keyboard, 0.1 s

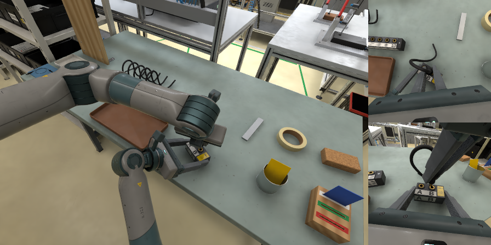R 68 557 348, 77 47 44, 49 0 -87, 90. L 79 502 358, 15 90 40, 94 0 -34, 21. Camera 580, 3 75 66, 100 -4 0

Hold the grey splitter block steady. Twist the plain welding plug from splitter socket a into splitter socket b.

R> x10 L> f2 s1 x21
